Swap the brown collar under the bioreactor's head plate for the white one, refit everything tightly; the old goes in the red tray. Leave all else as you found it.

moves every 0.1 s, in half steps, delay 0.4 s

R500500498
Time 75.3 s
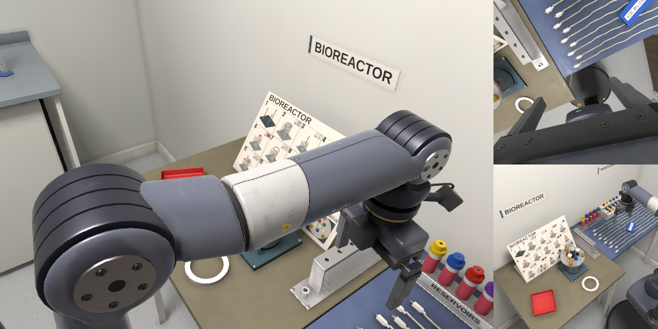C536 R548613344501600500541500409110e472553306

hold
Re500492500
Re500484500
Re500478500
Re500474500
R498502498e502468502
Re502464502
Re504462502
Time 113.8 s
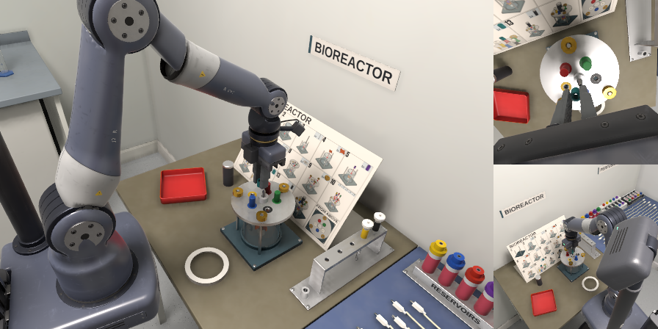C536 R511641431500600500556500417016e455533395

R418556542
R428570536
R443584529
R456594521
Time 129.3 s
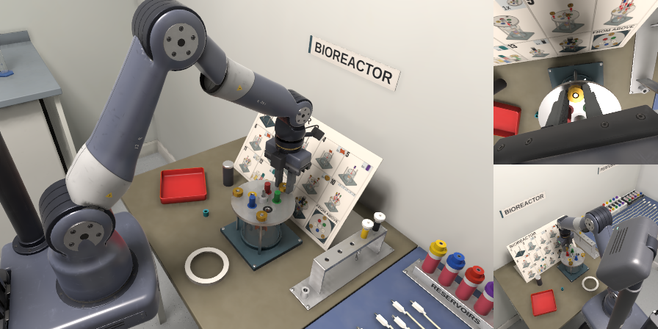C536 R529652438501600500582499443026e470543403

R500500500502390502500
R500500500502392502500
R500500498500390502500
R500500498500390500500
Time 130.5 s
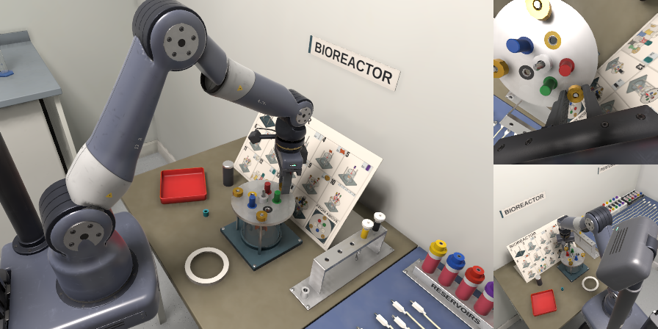C536 R529652438500600500476500597033e471543403

R500500498500548500500
R500500498500592500500
R500498498500608500500
R500498498500608500500
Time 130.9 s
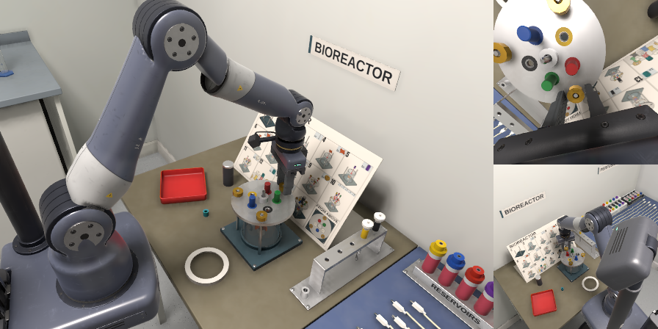C536 R529652438500600500471500596033e470543403

R498498498500610500500
R498500498498612500500
R500498498498610500500
R500498500500610498500
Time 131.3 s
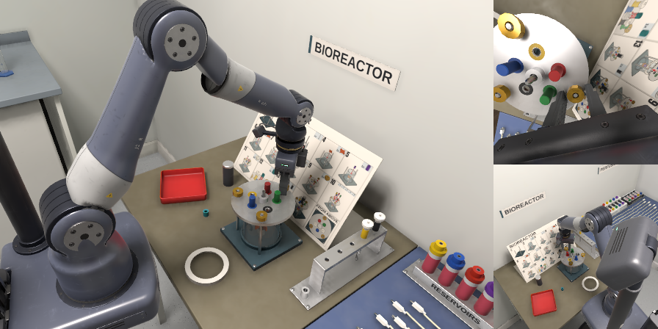C536 R529652438500600500544500590033e471543403

R498498498500610498500
R498500498500610500500
R500500498500612500500
R500498498500612500500
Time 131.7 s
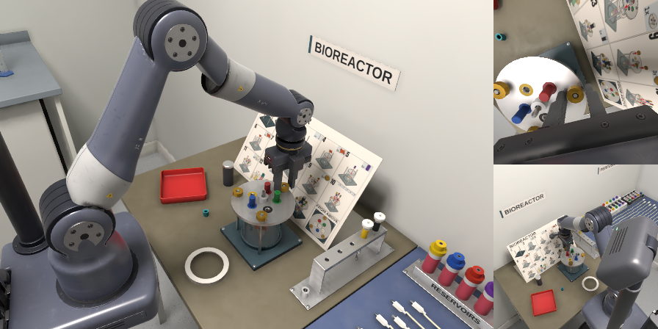C536 R529652438500600500596500527033e471543403

R500498498500610500500
R498498498500608500500
R498500498498610500500
R500498498500610500500
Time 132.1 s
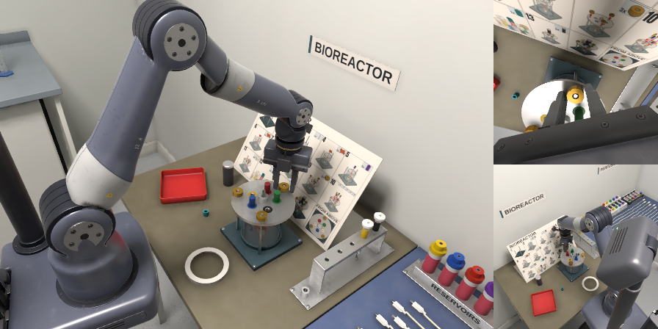C536 R529652438500600500590500457033e470543403

R500498498500610500500
R498498498500612500500
R498500500500612500500
R500500498500610500500
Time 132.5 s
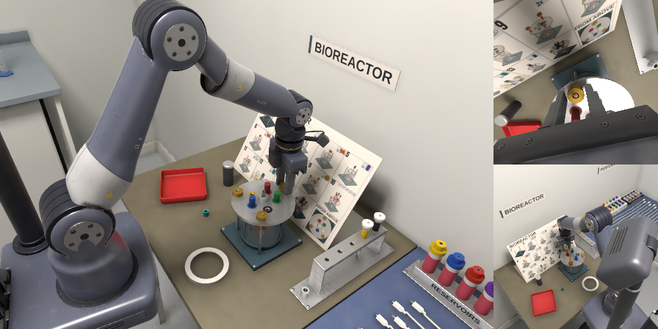C536 R529652438500600500520500402033e470543403

R500498498500608500500
R500498498500608500500
R498498498498610500500
R498500498498612500500
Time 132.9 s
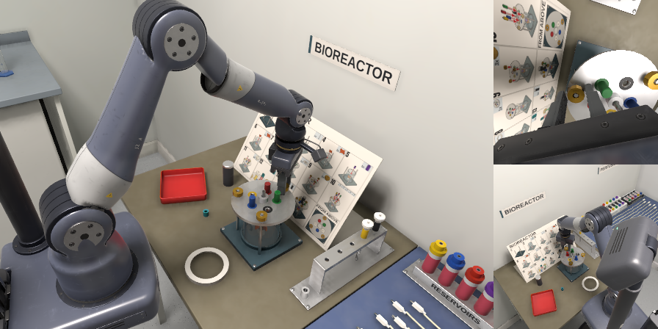C536 R529652438500600500441500420033e471543403

R500500498500612498500
R500498498500612498500
R498498498500610500500
R498498498500602500500
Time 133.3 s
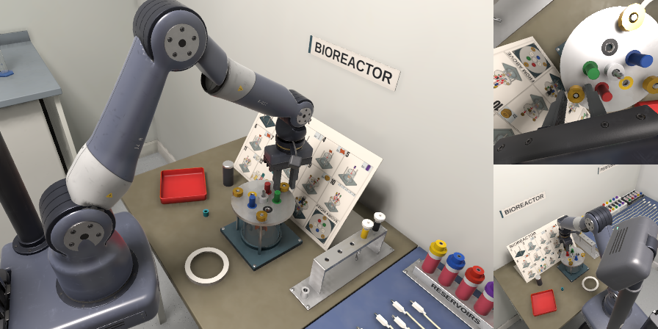C536 R529652438500600500402500478033e471543403

R500498498500564500500
hold
hold
R498500498500500500467
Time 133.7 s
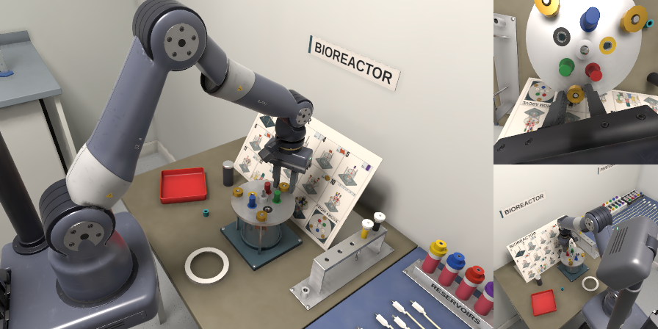C536 R529652438500600500423500564033e470543403

hold
hold
hold
hold
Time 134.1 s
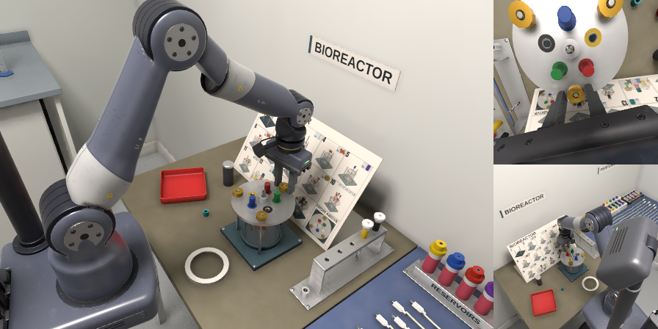C536 R529652438500600500430500572031e471543403

hold
R500498498500454500500
R500498498500408500500
R500498498500392500500
R500498498502390500500
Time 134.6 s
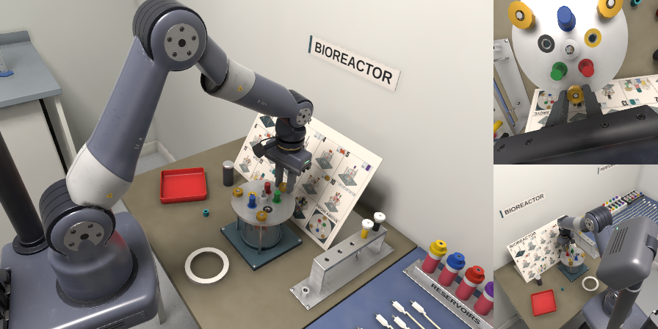C536 R529652438500600500430500572026e471543403

R500498498502388500500
R500500498502390500500
R500500498502390500500
R500500498500390500500
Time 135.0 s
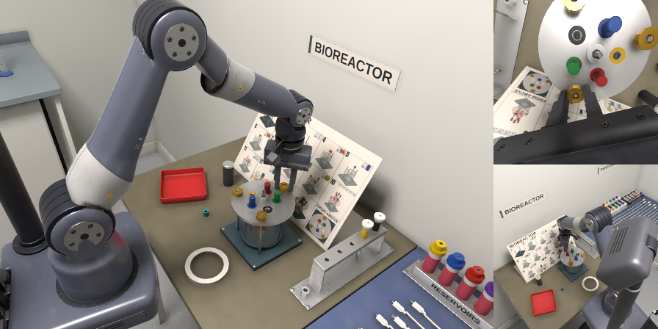C536 R529652438500600500401500515026e471543403

R500500498500392500500
R500500498502392502500
R500500498502390502500
R500500498500390500500
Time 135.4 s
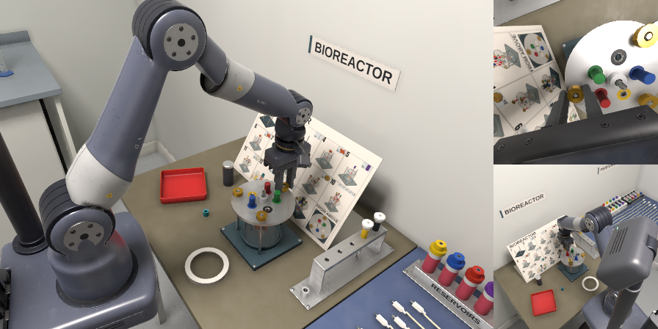C536 R529652438500600500429500429026e470543403

R500500498500392500500
R500500498502390500500
R500500498502388500500
R500500500502388502500
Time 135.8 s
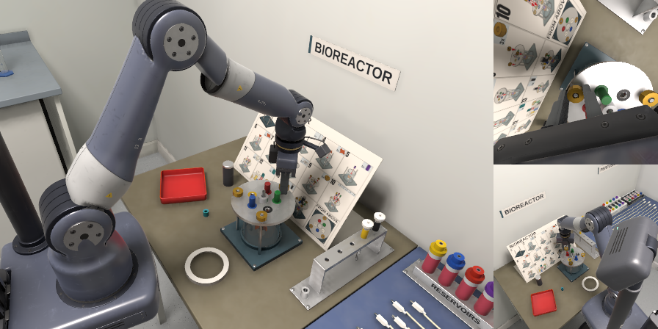C536 R529652438500600500494500400026e470543403

R500500500502390502500
R500500500502390502500
R500500500502392502500
R500500500502388502500
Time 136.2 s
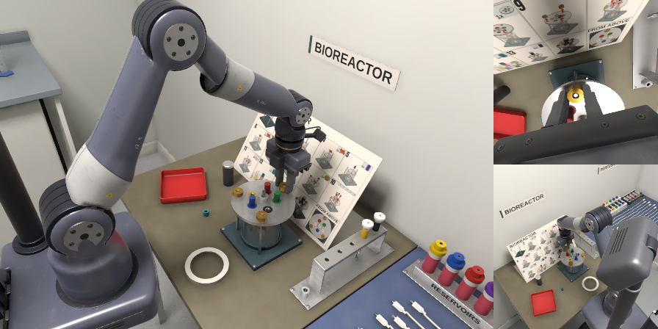C536 R529652438500600500576499435026e470543403

R500500500502390502500
R500500500502390502500
R500500500502390502500
R500500498500390502500
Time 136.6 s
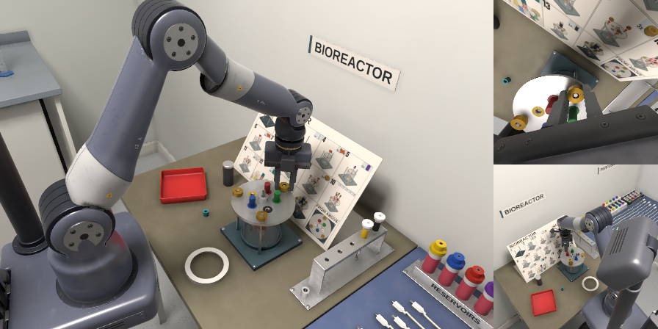C536 R529652438501600500599500512026e470543403

R500500498500390500500
R500500498500390500500
R500500498500390500500
R500500498500396500500
